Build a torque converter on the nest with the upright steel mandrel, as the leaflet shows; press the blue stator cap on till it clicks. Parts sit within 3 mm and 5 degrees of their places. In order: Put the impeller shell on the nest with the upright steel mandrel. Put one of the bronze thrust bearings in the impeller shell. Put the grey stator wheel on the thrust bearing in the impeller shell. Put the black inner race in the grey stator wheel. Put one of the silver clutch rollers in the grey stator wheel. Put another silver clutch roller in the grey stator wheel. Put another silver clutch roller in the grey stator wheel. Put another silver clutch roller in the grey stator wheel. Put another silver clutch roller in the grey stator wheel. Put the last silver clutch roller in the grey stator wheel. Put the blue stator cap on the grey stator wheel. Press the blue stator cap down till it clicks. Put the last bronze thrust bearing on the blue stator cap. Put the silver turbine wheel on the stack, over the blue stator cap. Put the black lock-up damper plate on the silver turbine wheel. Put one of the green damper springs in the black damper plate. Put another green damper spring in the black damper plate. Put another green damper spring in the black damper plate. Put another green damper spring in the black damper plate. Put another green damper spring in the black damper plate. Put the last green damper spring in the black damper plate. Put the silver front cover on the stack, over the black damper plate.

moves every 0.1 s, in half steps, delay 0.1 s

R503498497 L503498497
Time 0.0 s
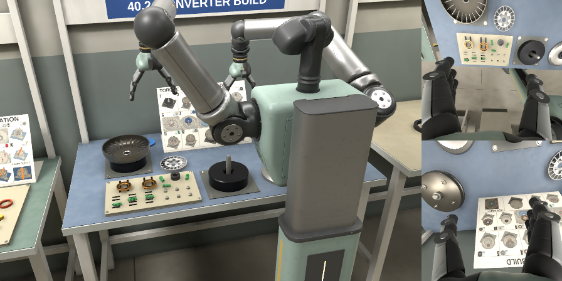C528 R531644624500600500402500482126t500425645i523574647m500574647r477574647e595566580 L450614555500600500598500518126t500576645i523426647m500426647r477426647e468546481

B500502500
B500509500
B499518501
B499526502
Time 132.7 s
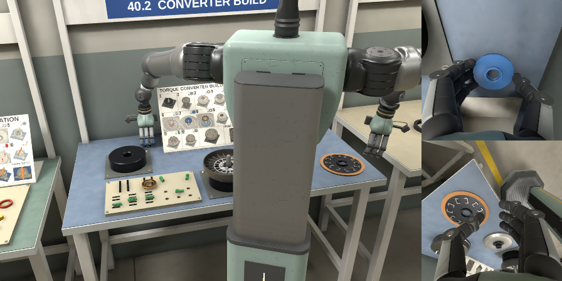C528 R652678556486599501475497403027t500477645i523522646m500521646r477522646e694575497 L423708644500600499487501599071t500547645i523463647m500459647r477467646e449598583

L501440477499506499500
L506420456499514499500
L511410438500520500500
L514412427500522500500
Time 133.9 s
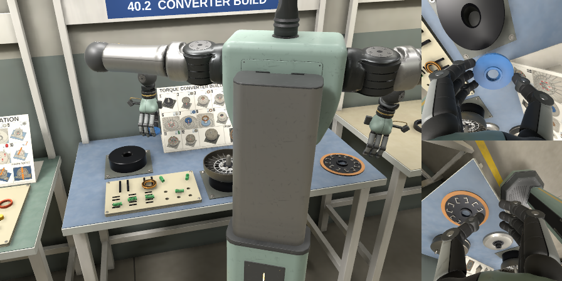C528 R652678556486599501475497403027t500477645i523522646m500521646r477522646e694575497 L439673603499600499527501596070t500547645i523463647m500459646r477468646e412579541

L607494475499522499500
L610498483499522499500
L610498486499522499500
L607498486499520499500
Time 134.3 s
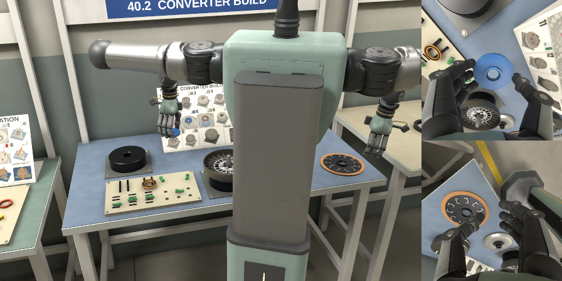C528 R652678556486599501475497403027t500477645i523522646m500521646r477522646e694575497 L465672596499600498546502589070t500547645i523463647m500459646r477468646e417578552

Re499500501 L610498486499522499500e553474584
L612500486501522499500e563468589
L611498488501522499500
L607498486499520499500
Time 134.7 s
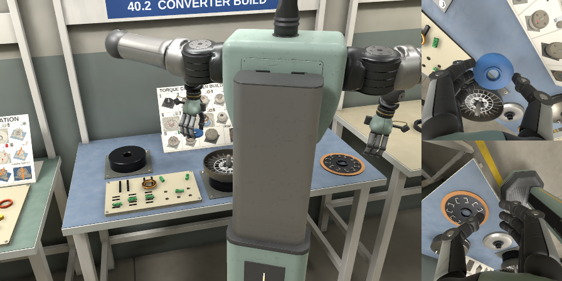C528 R652678556486599501475497403027t500477645i523522646m500521646r477522646e694576496 L489672593499600499560502580070t500547645i523463647m500459646r477468646e430573570

L598498489499518499500
L578498491500516500500
L554498491501512499500
hold
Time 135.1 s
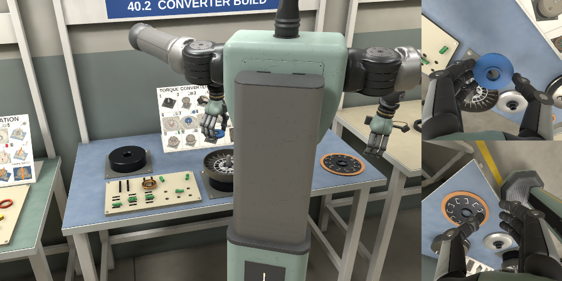C528 R653678556486599501475497403027t500477645i523522646m500521646r477522646e694576496 L507672591498600498569503572070t500547645i523463647m500459646r477468646e442572581

L501498499
hold
hold
L499500499
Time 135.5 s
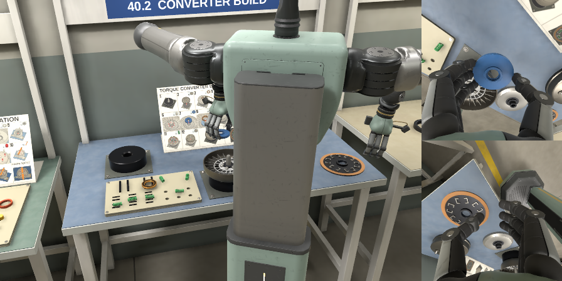C528 R652678556486599501475497403027t500477645i523522646m500521646r477522646e694576496 L510672591499600499570502571070t500547645i523463647m500459646r477468646e445572583

B500499501
B500493508
B500483521
B500471536
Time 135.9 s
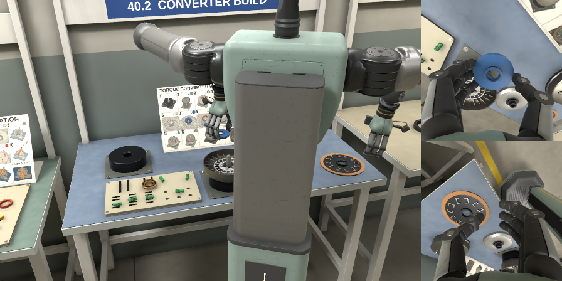C528 R652678557486599501476497403027t500477645i523522646m500521646r477522646e695576497 L510672591499600498570502572070t500547645i523463647m500459646r477468646e445572582

B500460549
B500451560
B500445567
B501444569
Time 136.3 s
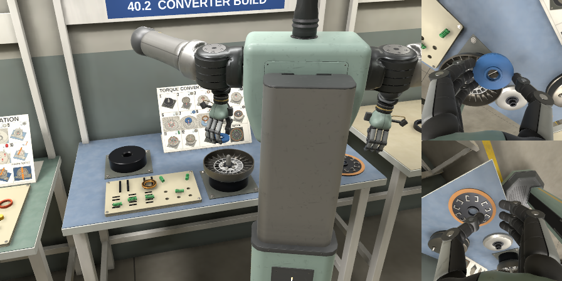C528 R657678569486599499492497400027t500477645i523522646m500521646r477522646e711576521 L511672578499600498557502582070t500547645i523463647m500459646r477468646e449572556

B501444571
B501446568
B501451561
B501461548
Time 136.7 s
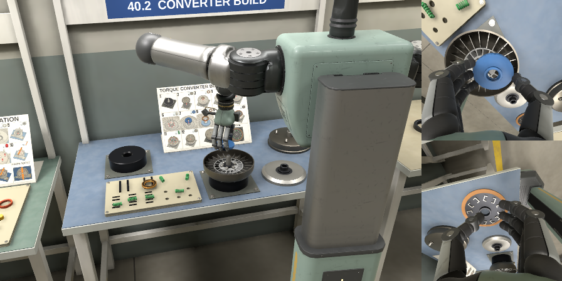C528 R660678585486599495513497401027t500477645i523522646m500521646r477522646e722576549 L515672564499600498538502592070t500547645i523463647m500459646r477468646e459573529

B500472536
B500482523
hold
hold
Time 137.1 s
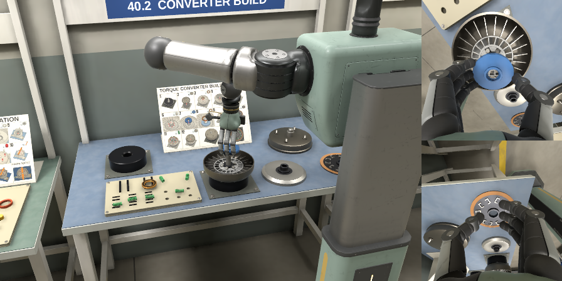C528 R661678593486599494522497403027t500477645i523522646m500521646r477522646e725576559 L518672558499600498530502595070t500547645i523463647m500459646r477468646e463573521

hold
hold
hold
hold
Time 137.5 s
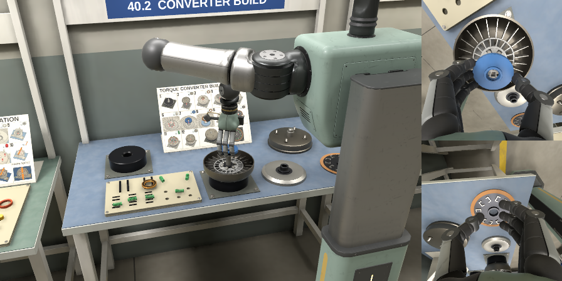C528 R660678593487599494522497403027t500477645i523522646m500521646r477522646e725576559 L517672558500600498530502595070t500547645i523463647m500459646r477468646e463572521

hold
hold
hold
hold
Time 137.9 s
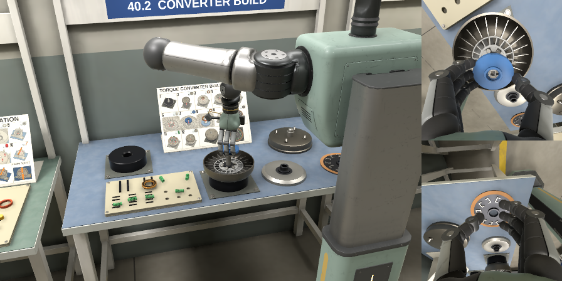C528 R660678593487599494522497403027t500477645i523522646m500521646r477522646e725576559 L518672558500600498530502595070t500547645i523463647m500459646r477468646e463572521

hold
hold
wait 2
L497498497
hold
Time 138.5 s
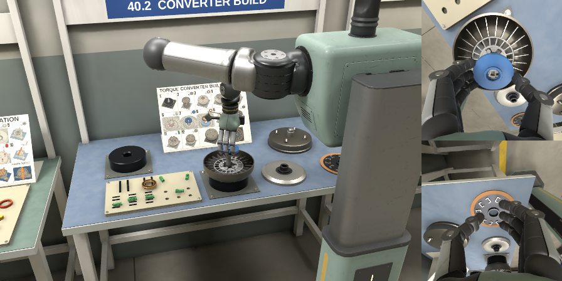C528 R660678593487599494522497403027t500477645i523522646m500521646r477522646e725576559 L518672558500600498530502595070t500547645i523463647m500459646r477468646e463572521

L499500496
hold
hold
L500518497
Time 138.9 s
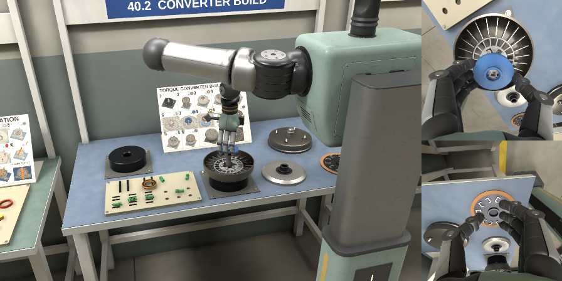C528 R660678593487599494522497403027t500477645i523522646m500521646r477522646e725576559 L517672558500600498530502595070t500547645i523463647m500459646r477468646e463573521

L500538497
L500544497
L499542499
L499538499
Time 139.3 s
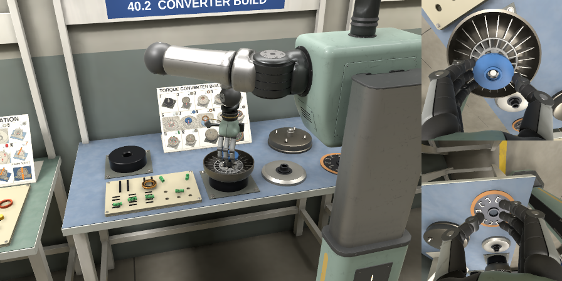C528 R660678593487599494522497403027t500477645i523522646m500521646r477522646e725576559 L517680558500600498530502595070t500547645i523463647m500459646r477468646e464576522

L500534497
L500524497
L500516497
L500508497
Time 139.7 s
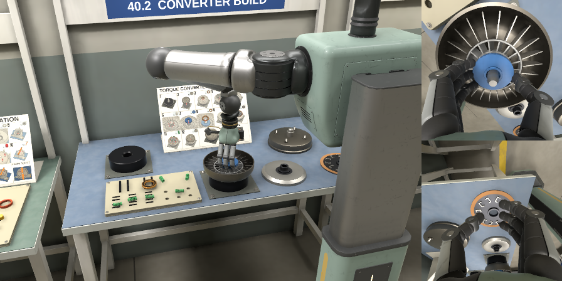C528 R660678593487599494522497403027t500477645i523522646m500521646r477522646e725576559 L517687558500600498530502596070t500547645i523463647m500459646r477468646e464581523

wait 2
Lt500491500i500505500m500505500r500504500
Lt500497500i500502500m500502500r500501500
Lt500501500i500499500m500499500r500499500
L500500497
Lt500501500i500499500m500499500r500499500
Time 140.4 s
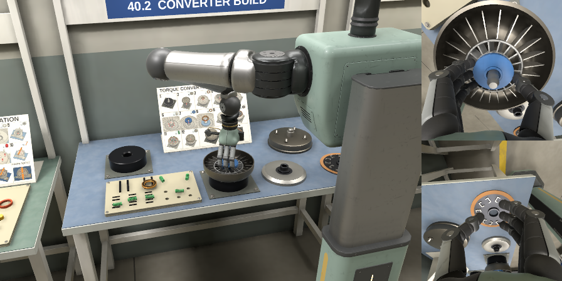C528 R660678593487599494522497403027t500477645i523522646m500521646r477522646e725576559 L517688558500600498530502595073t500548645i523462647m500458646r477466647e464581523

Li500499500m500499500r500499500
Lt500503500i500497500m500497500r500497500
Lt500507500i500491500m500494500r500491500
Lt500506500i500490500r500488500
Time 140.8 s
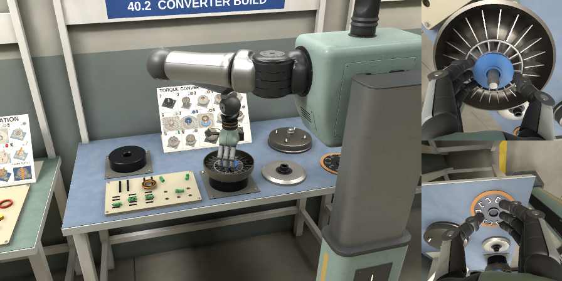C528 R660678593487599494522497403027t500477645i523522646m500521646r477522646e725576559 L517688558500600498530502595078t500551645i523459647m500455647r477463647e464581523

Lt500503500m500496500r500488500
Lt500499500
Lt500498500
L499496499t500497500
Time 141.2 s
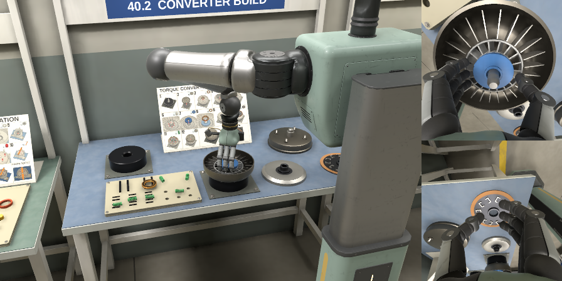C528 R660678593487599494522497403027t500477645i523522646m500521646r477522646e725576559 L517688558500600498530502595084t500553645i523451647m500451647r477452647e464581523

L499492499t500497500
L499486499503500500500
L499482501
L496482504501500499500
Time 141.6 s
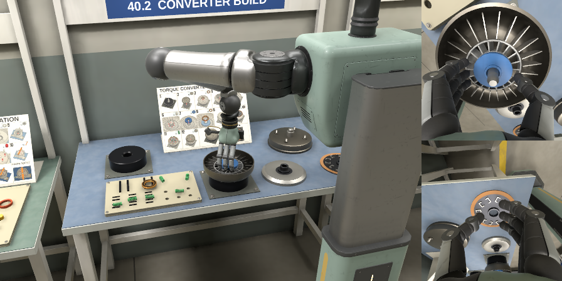C528 R660678593487599494522497403027t500477645i523522646m500521646r477522646e725576559 L517686558500600499530501595082t500551645i523451647m500451647r477452647e464580523

L496490501501500499500
hold
L501498499
hold
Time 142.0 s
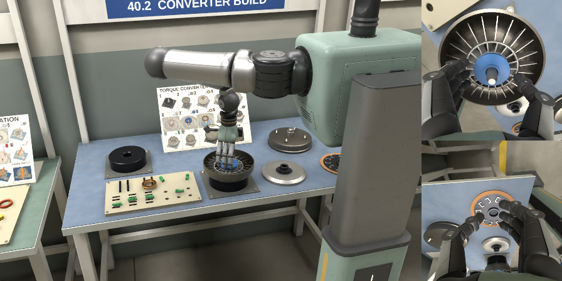C528 R660678593487599494522497403027t500477645i523522646m500521646r477522646e725576559 L517684559500600500530500596082t500551645i523451647m500451647r477451647e463579521

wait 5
Lt500496500i500503500m500504500r500503500
Lt500493500i500507500m500507500r500507500
Lt500490500i500510500m500510500r500510500
Lt500490500i500511500m500511500r500511500
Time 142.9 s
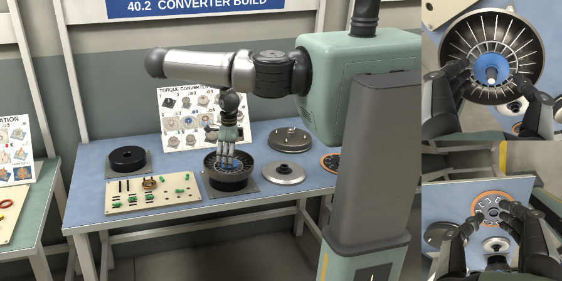C528 R660678593487599494522497403027t500477645i523522646m500521646r477522646e725576559 L517684559500600500530500596076t500548645i523454647m500454647r477454647e463579521

Lt500492500i500512500m500512500r500512500
Lt500493500i500505500m500505500r500505500
Li500505500m500505500r500505500
Lt500495500i500503500
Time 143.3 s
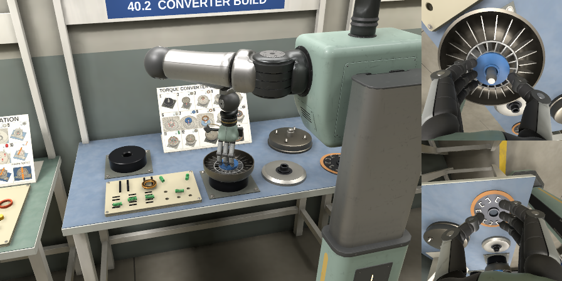C528 R660678593487599494522497403027t500477645i523522646m500521646r477522646e725576559 L517684559500600500530500595054t500538645i523466647m500466647r477466647e463579521

Lt500499500i500501500m500501500r500501500
Lt500492499i500504499m500504499r500504499
Lt500499500i500501500m500501500r500501500
Lt500497500i500502500m500502500r500502500
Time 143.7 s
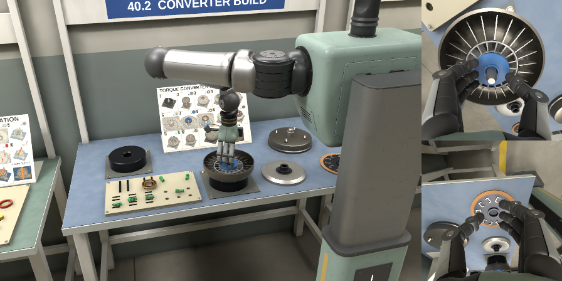C528 R660678593487599494522497403027t500477645i523522646m500521646r477522646e725576559 L517684559500600500530500596045t500533645i523470646m500470646r477470646e463579521

L499504499t500500501i500499500m500499500r500499500
L499512496
L499516496m500499500
L500516497
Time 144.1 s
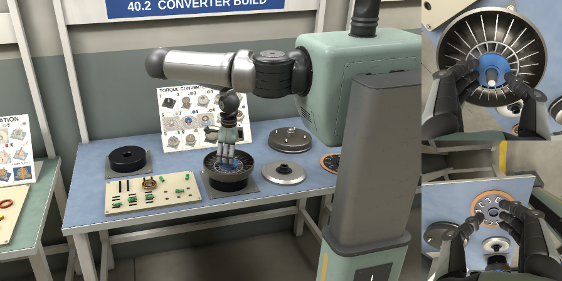C528 R660678593487599494522497403027t500477645i523522646m500521646r477522646e725576559 L517686559500600500530500595046t500533645i523469646m500469646r477469646e463580522

L497520497e505504509
L499526496
L499532496t500501500i500501501r500501501
L497534494m500501501
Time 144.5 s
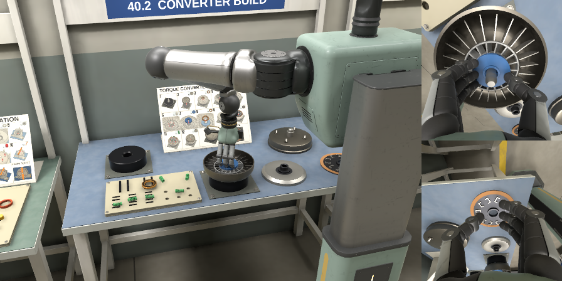C528 R661678592487599494522498403027t500477645i523522646m500521646r477522646e725576559 L517686559500600501530499595046t500532645i523468646m500468646r477468646e464580522

L497528494
L497518494t500497500i500501501
L499506496t500493499i500503500m500502500r500502500
L499492496t500488498i500505499m500505499r500505499
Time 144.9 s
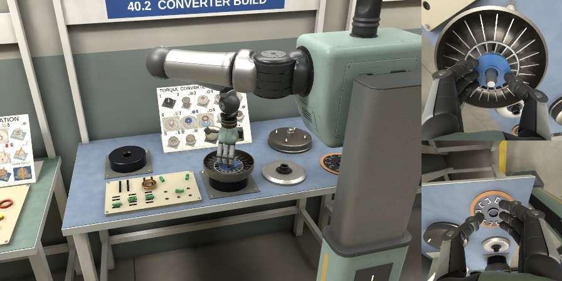C528 R660678593487599494522497403027t500477645i523522646m500521646r477522646e725576559 L517686559500600500530500595045t500532644i523468647m500469646r477468646e464580522

L499486496t500490498r500505499
L499486496t500505501i500499500m500499500r500499500
Li500497501m500497501r500497501
hold
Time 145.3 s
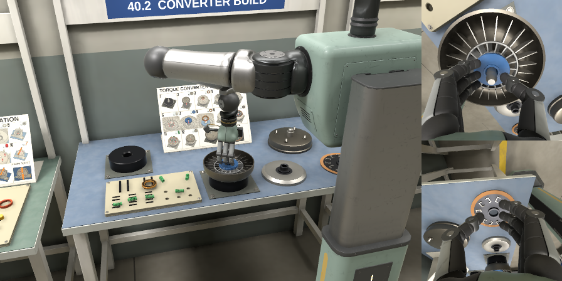C528 R660678593487599494522497403027t500477645i523522646m500521646r477522646e725576559 L517684559500600500530500596040t500528644i523471646m500471646r477470646e463579521

hold
hold
hold
R500498497
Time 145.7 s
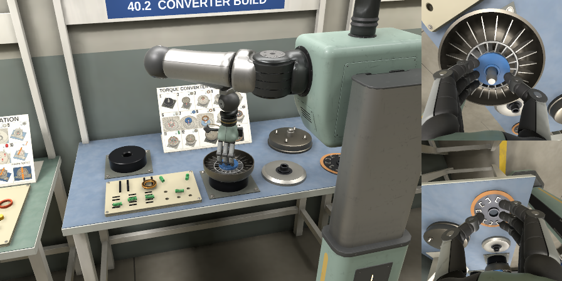C528 R660678593487599494522497403027t500477645i523522646m500521646r477522646e725576559 L517684559500600500530500596045t500532645i523470647m500470646r477469646e463579521

L500500497
hold
hold
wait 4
L500480497
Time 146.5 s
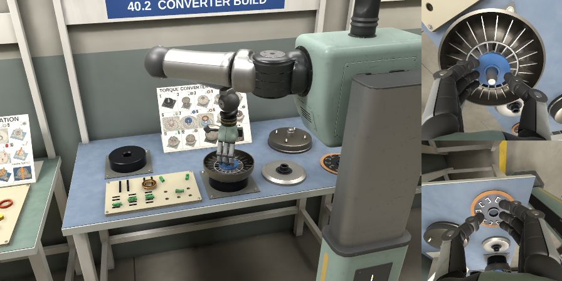C528 R660678593487599494522497403027t500477645i523522646m500521646r477522646e725576559 L517684559500600500530500596045t500532645i523470647m500470646r477469646e463579522

L500464497
L499464499
L499470499
L500482497
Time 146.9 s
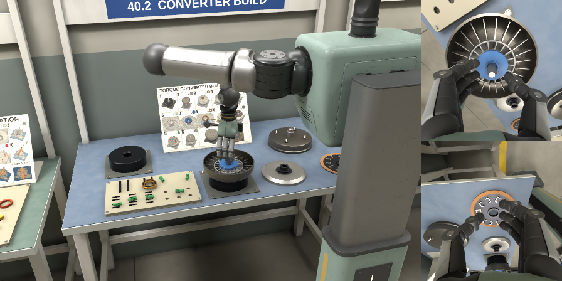C528 R660678593487599494522497403027t500477645i523522646m500521646r477522646e725576559 L517677559500600500530500595045t500532645i523470647m500470646r477469646e462576520

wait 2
Li500499500m500499500
Lt500507503i500490502m500493502r500489502
Lt500521505i500470502m500480504r500471503
Lt500534502i500451496m500466502r500446493
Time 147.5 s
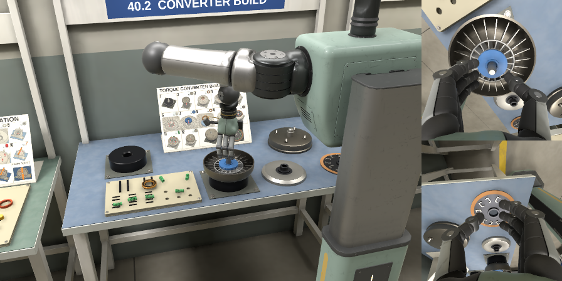C528 R660678593487599494522497403027t500477645i523522646m500521646r477522646e725576559 L516677559500600500530500595048t500534645i523467647m500468647r477467647e462575520

Lt500533499i500442483m500465498r500447486
Lt500527496i500457481m500476496r500459481
Lt500516496i500478486m500488497r500480488
Li500492493r500488491
